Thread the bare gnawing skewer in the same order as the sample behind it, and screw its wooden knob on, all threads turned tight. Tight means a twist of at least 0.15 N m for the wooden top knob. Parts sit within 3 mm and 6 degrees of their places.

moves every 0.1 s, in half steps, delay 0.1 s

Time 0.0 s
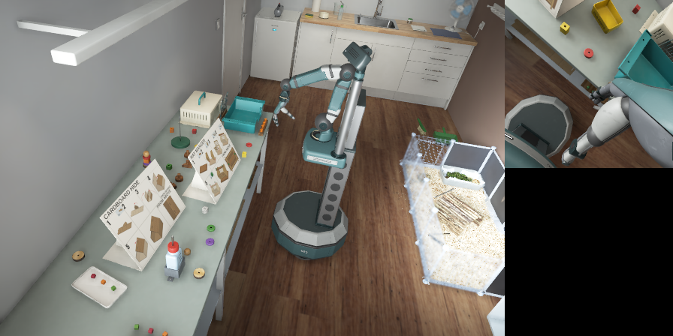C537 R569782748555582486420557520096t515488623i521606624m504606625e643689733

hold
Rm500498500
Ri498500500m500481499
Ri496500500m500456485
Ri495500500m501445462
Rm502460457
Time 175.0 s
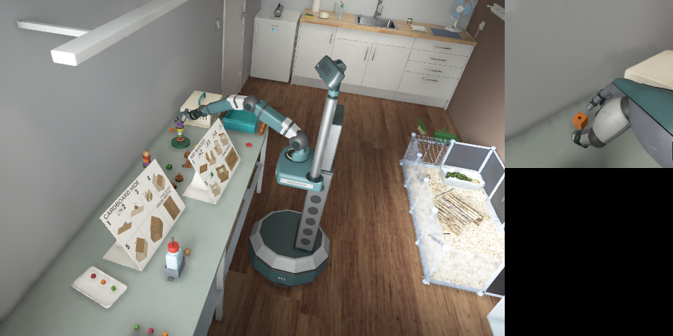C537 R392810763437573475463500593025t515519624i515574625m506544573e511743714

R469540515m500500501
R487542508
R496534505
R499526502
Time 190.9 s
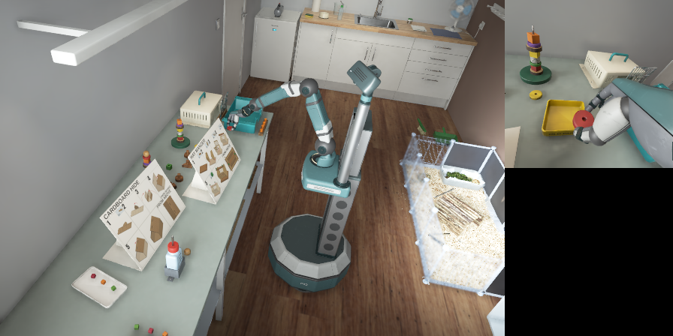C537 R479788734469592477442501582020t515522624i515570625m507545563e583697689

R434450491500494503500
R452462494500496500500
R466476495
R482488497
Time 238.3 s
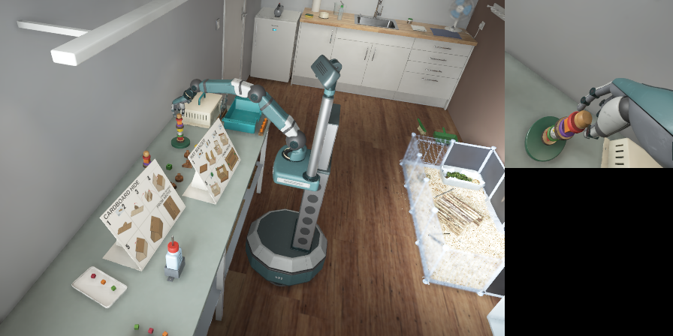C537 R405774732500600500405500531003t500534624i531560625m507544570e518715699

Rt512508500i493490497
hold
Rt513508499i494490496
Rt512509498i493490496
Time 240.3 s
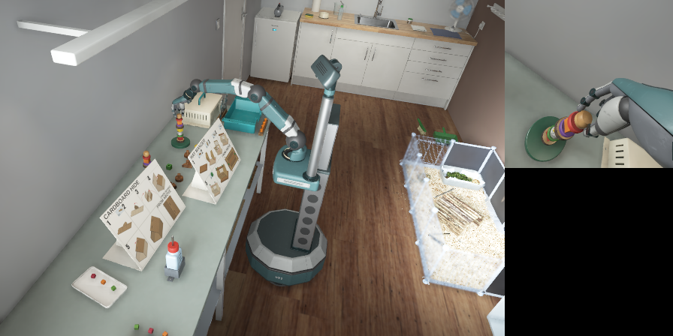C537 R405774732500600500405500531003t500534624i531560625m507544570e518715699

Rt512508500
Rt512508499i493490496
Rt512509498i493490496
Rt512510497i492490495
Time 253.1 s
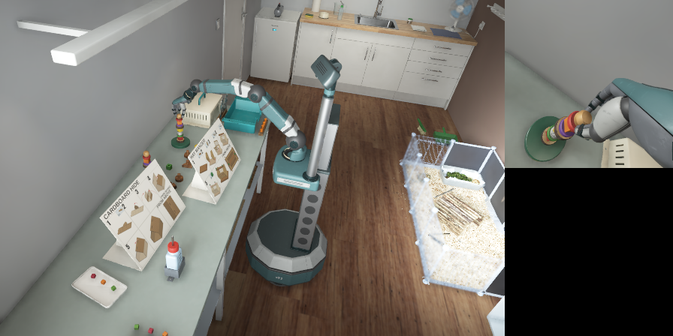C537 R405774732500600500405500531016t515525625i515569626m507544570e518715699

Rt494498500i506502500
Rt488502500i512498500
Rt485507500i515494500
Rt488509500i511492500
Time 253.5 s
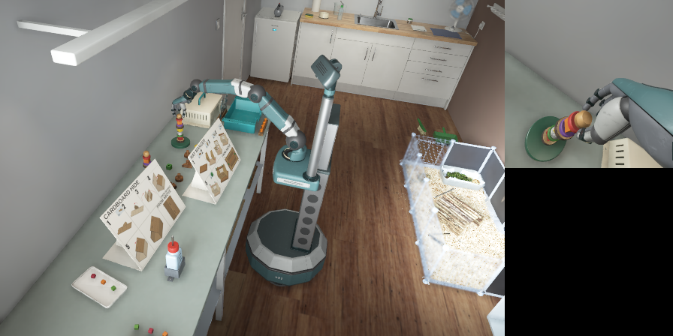C537 R405774731500600500405500531016t503525625i527568626m507544570e518715699

Rt496510500i503491499
Rt506512499i496488498
Rt511514498i493486496
Rt512508499i493489497
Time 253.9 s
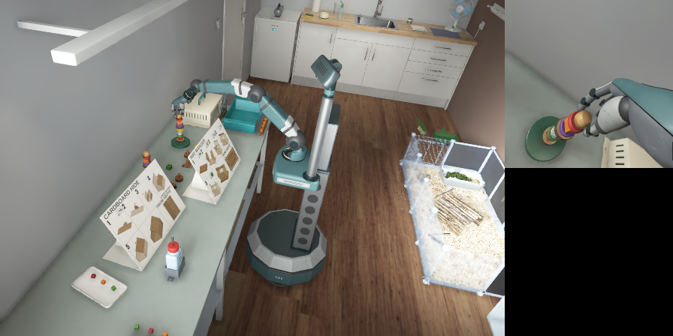C537 R405774732500600500405500531003t500534625i531560625m507544570e518715699

Rt512508499i493490496
Rt512508499i493490496
Rt512509498i493490496
Rt513510497i493489495
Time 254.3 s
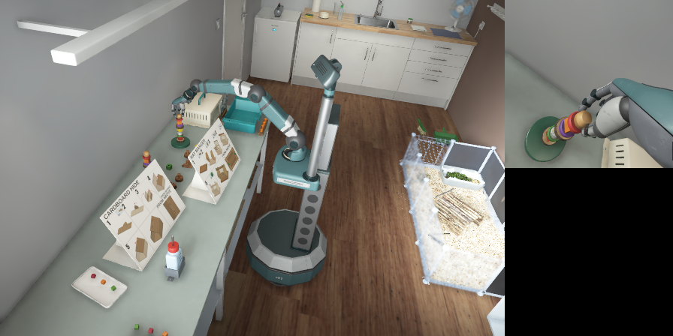C537 R405774732500600500405500531008t503531625i527562626m507544570e518715699

Rt513511496i493489495
Rt513513496i494488495
Ri495487496
Rt510515496i497486496
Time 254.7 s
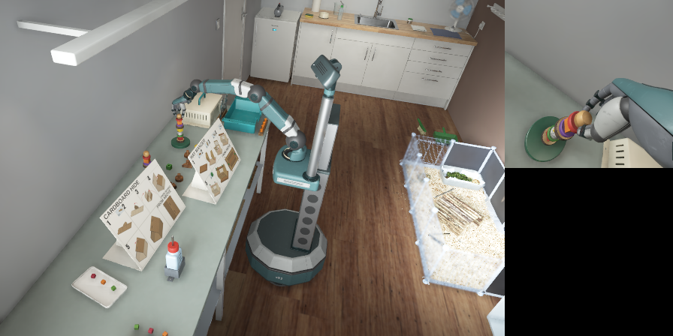C537 R405775732500600500405500531013t512527625i518566625m507544570e518715699

Rt503500499i497501500
Rt501497499i499503500
Rt500496500i500504500
Rt496497500i503503500
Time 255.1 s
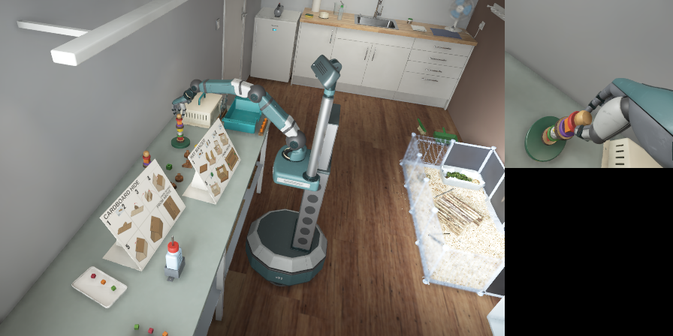C537 R405774731500600500405500531017t515524624i515569626m507544570e518715699

Rt490500500i510500500
Rt485505500i515495500
Rt485508500i514492500
Rt493509499i507491499
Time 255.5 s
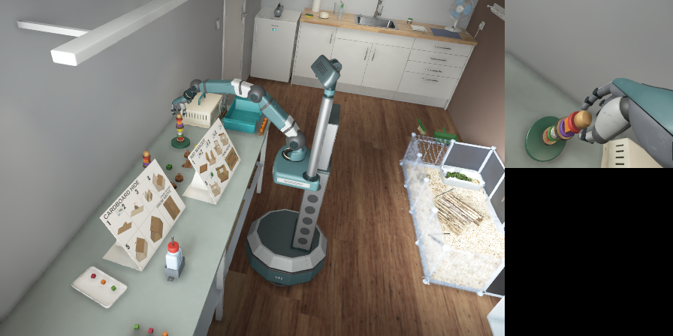C537 R405774732500600500405500531013t500527625i530566626m507544570e518715699

Rt503511499i498489498
Rt510514499i493487497
Rt510513499i492487496
Rt512508500i494490497
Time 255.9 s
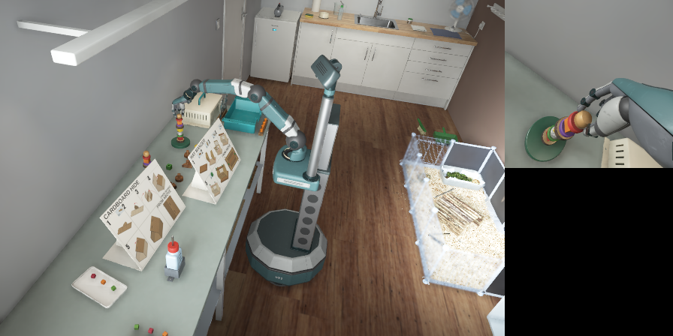C537 R405774732500600500405500531002t500534624i530560625m507544570e518715699

Rt512508499i493490496
Rt513508498i493490496
Rt513509497i492490495
Rt514510496i493489495
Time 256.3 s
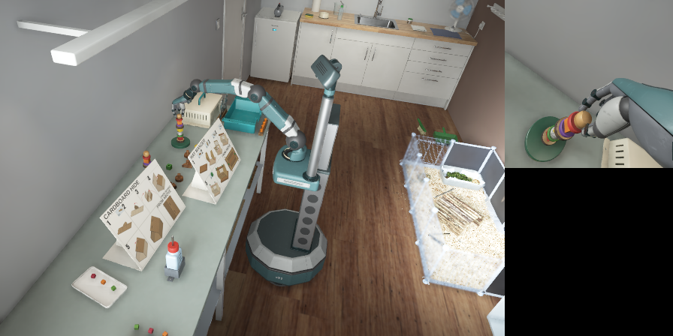C537 R405774732500600500405500531008t504531625i526563626m507544570e518715699

Rt513512496i493488495
Rt512513496i494487496
Rt511514496
Ri498486496
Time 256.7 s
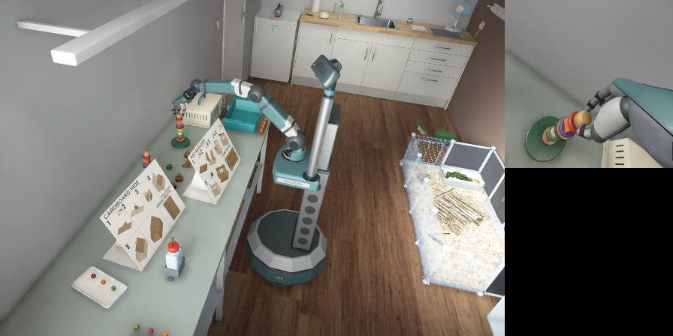C537 R405774732500600500405500531013t514527625i516566626m507544570e518715699

Rt502498500i499502500
Rt500495500i500505500
Rt497496500i502504500
Rt491499500i507501500
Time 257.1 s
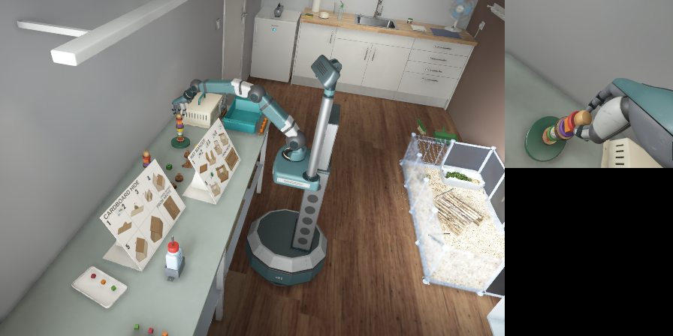C537 R405774732500600500405500531019t515523625i516570626m507544570e518715699

Rt486503500i513497500
Rt485507500i515493500
Rt489509499i510492499
Rt499510499i502491498
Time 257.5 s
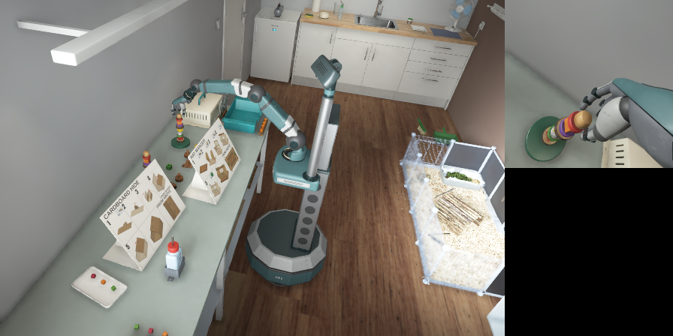C537 R405774732500600500405500531011t498529625i532564625m507544570e518715699

Rt507513499i495488497
Rt511514499i492486497
Rt512508500i493490498
Rt512508499i494490497
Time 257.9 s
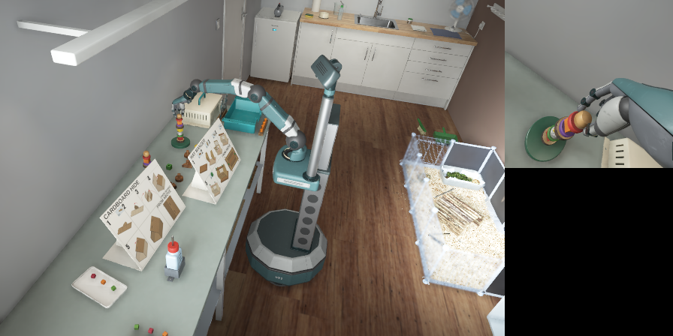C537 R405774731500600500405500531003t501534625i530560626m507544570e518715699

R500502500i493490496
Rt512509497i493490495
Rt513510497i493490495
Rt513511496i493489495
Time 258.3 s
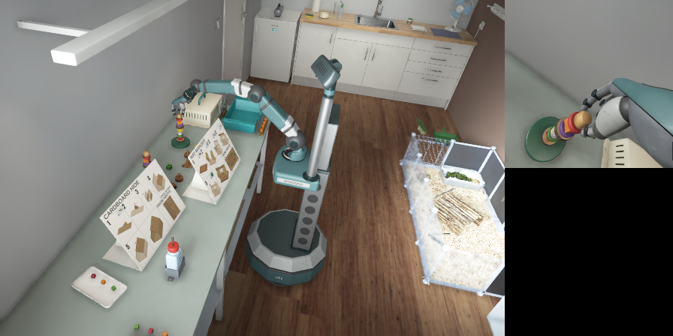C537 R405774731500600500405500531009t505530624i525563625m507544570e518715699

Rt513513496i494488496
Rt512514496i495487496
Rt510515496i497486496
Rt503499500i497501500
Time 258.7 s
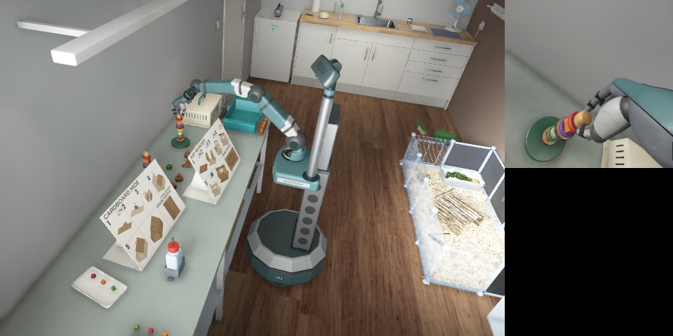C537 R405774732500600500405500531013t514527625i516566625m507544570e518715699

Rt501496500i499504500
Rt500496500i501504500
Rt496497500i505502500
Rt489501500i511499500
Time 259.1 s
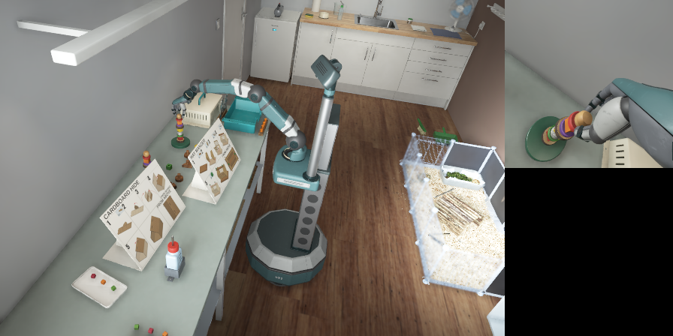C537 R405775731500600500405500531019t514523625i517570625m507544570e518715699

Rt484506500i514494500
Rt486508499i513492499
Rt495509499i506492499
Rt504512499i497489498
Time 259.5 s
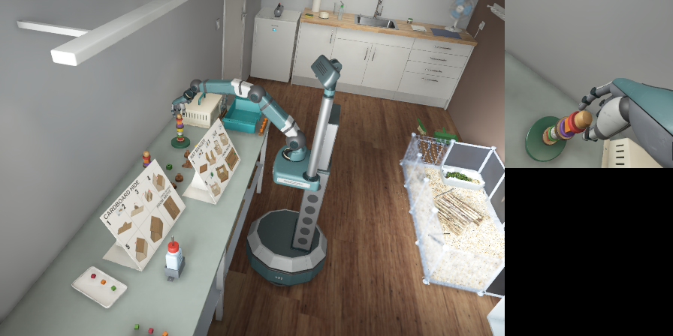C537 R405775731500600500405500531008t497530624i533562625m507544570e518715699

Rt510514499i492487497
Rt512509500
Rt512508500i494490497
Rt513508499i494490496
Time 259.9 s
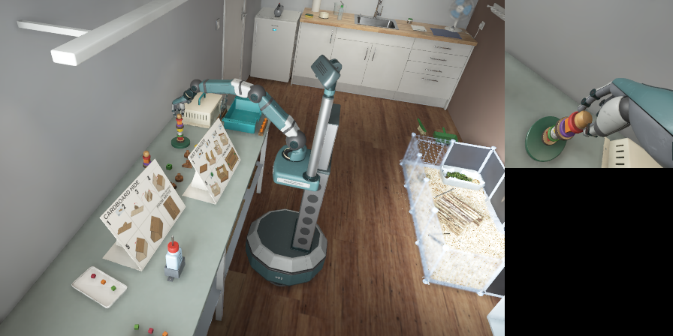C537 R405774731500600500405500531005t501533625i529560625m507544570e518715699

Rt512509498i493490496
Rt513510497i493490495
Rt513511496i493489495
Rt512512496i493488495
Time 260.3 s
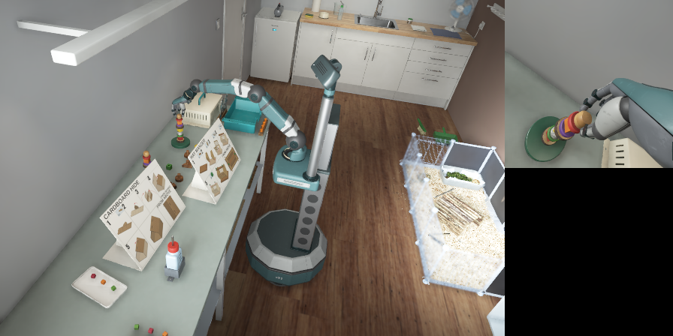C537 R405775732500600500405500531010t507529625i524564625m507544570e518715699

Rt512514496i494487496
Ri496487496
Rt504500500i497501500
Rt501497499i498503500
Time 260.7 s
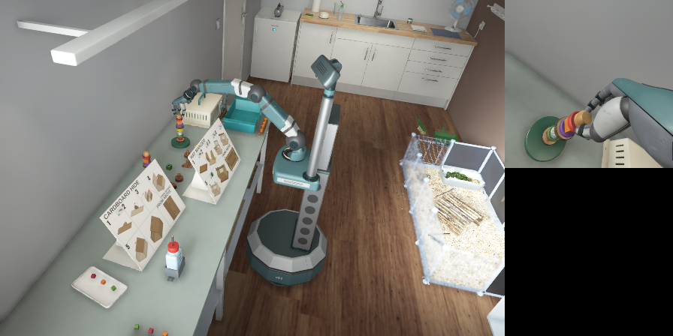C537 R405775732500600500405500531014t514527625i516567625m507544570e518715699

Rt500496499i499504500
Rt498497500i502503500
Rt492499500i509500500
Rt486504500i514496500
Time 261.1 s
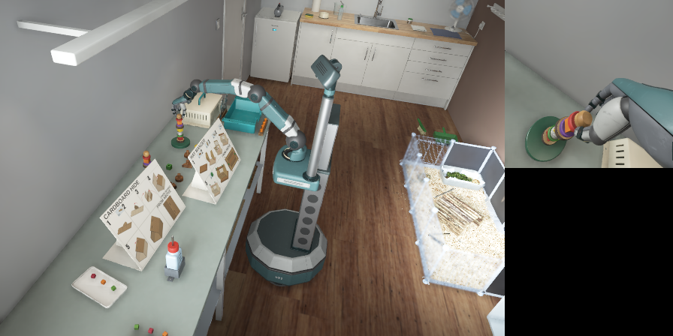C537 R405775731500600500405500531019t512523624i519570626m507544570e518715699

Rt485508500i515493500
Rt491509500i509492500
Rt500511500i500490499
Rt508513499i493487497
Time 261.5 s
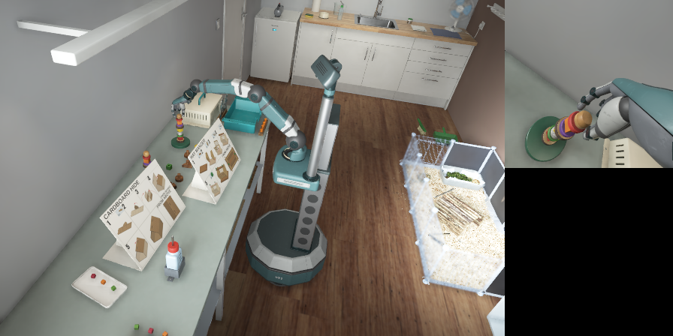C537 R405775731500600500405500531005t498532625i532561626m507544570e518715699

Rt511513498i492486495
Rt512508499i493490496
Rt512508499
Rt513508499i493490496
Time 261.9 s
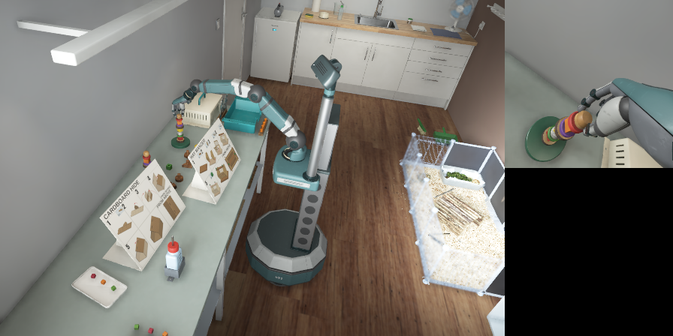C537 R405775731500600500405500531005t501532625i528561625m507544570e518715699

Rt513509498i493490496
Rt513510497i493489495
Rt513512496i493489495
Rt512513496
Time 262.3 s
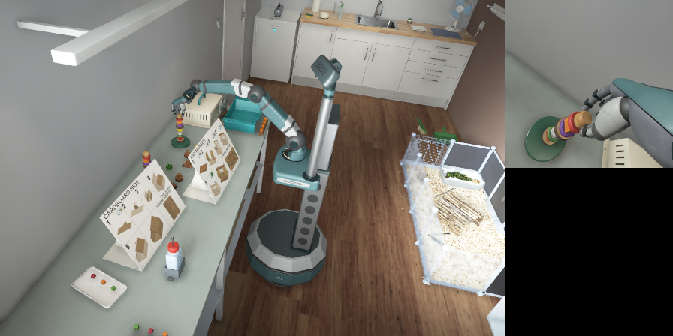C537 R405775732500600500405500531011t508528625i522565626m507544570e518715699

R502500501t512514496i496487496
hold
Rt502498499i497502500
Rt500495499i499504500
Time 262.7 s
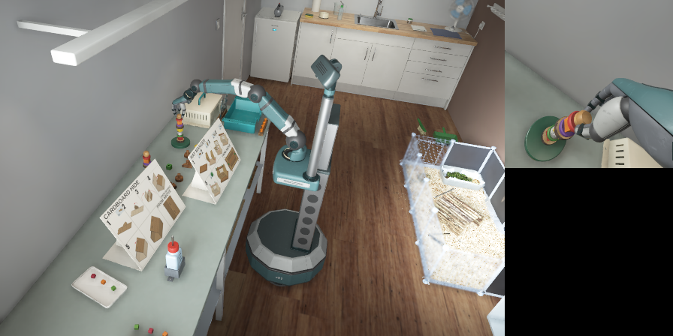C537 R405775732500600500405500531014t516527625i516567625m507544570e518715699

Rt498496500i500504500
Rt494498500i506502500
R500500500t487502500i512498500
Rt484507500i515494500
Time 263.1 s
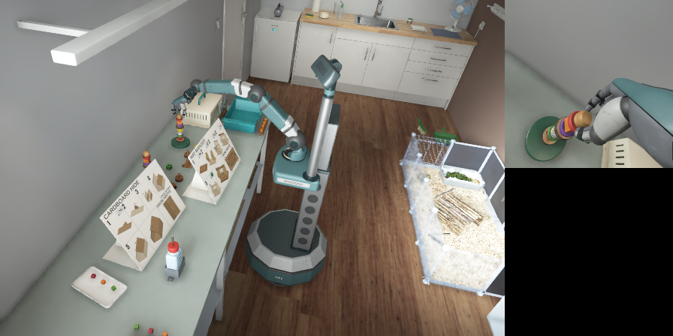C537 R405775732500600500405500531019t509523624i522570626m507544570e518715699

Rt488509500i511492500
Rt497510500i504491499
Rt506512499i496488497
Rt511514498i492486496
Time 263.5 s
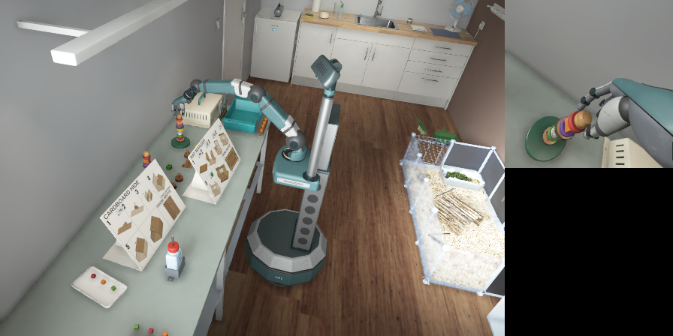C537 R405775732500600500405500531003t499534625i531560625m507544570e518715699

Rt512508499i493489497
Ri494490497
Rt512508499i493490496
Rt512509498i493490496
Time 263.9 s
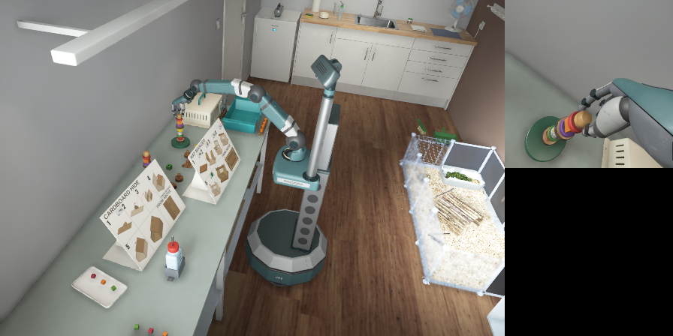C537 R405775732500600500405500531006t502532625i528561626m507544570e518715699

Rt513510497i493490495
Rt513511496i493489495
Rt513512496i493488495
Rt512514496i494487496
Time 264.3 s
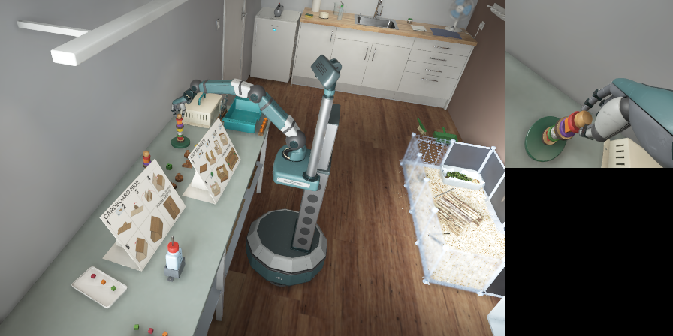C537 R405775732500600500405500531012t509528624i521565625m507544570e518715699

Rt510515496
Rt504500500i497501500
Rt502497500i499503500
Rt501496500i500504500
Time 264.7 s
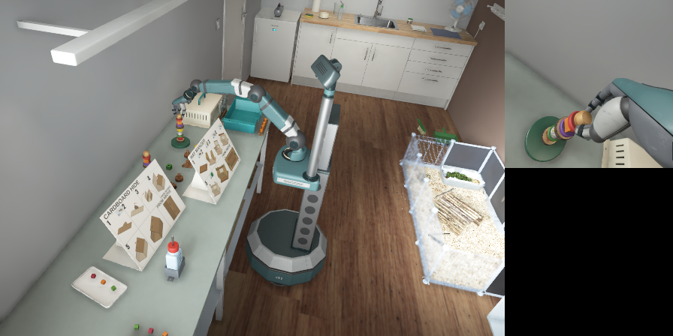C537 R405775732500600500405500531016t514525625i515568626m507544570e518715699

Rt497497500i504503500
Rt490500500i510500500
Rt484505500i514495500
Rt485508499i513492499
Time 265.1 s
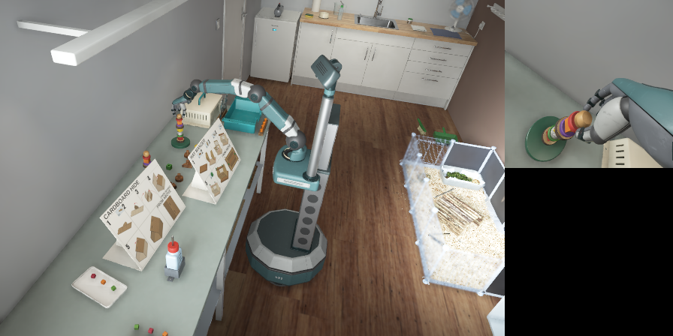C537 R405775731500600500405500531017t505524625i525569626m507544570e518715699

Rt493509499i507491499
Rt503511499i499490498
Rt509513499i493487497
Rt510513498i492487496
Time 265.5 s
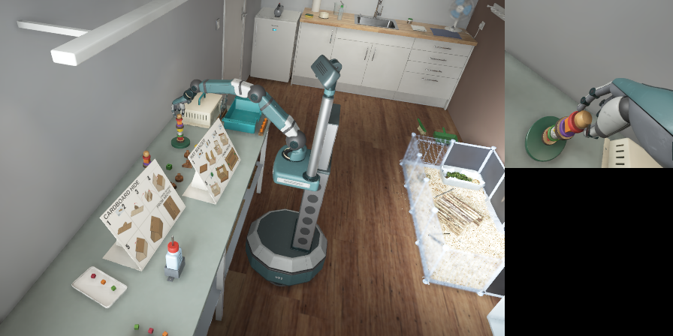C537 R405775731500600500405500531003t500534624i531560625m507544570e518715699

Rt512508500i494490497
Rt512508499i494490496
Rt513508498i493490496
Rt513509498i492490496
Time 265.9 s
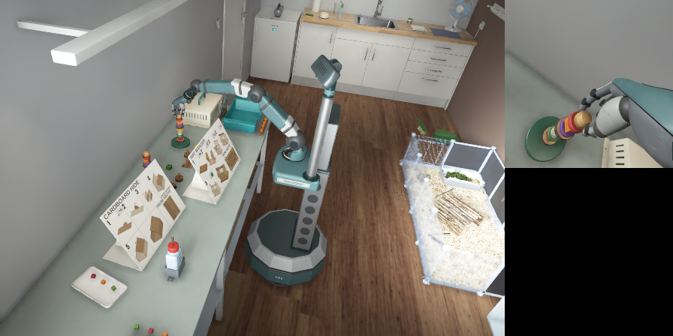C537 R405775731500600500405500531006t503532625i528562625m507544570e518715699

Rt513510497i492489496
Rt513512496i493488495
Rt512514496
Rt511515496i497486496
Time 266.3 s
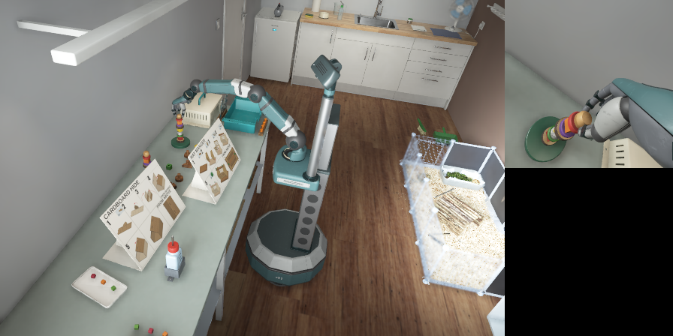C537 R405775732500600500405500531013t511527625i519566625m507544570e518715699

hold
Rt503498500i498502500
Rt501495499i499505499
Rt498496499i501504499
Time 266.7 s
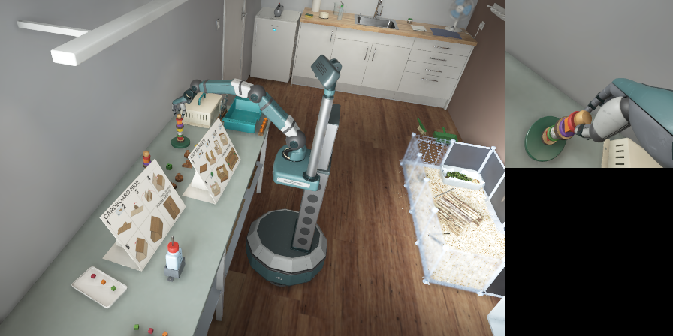C537 R405775732500600500405500531016t515525625i516569625m507544570e518715699

Rt493498500i507501500
Rt486503500i513497500
Rt485507500i515493500
Rt489509500i510492500
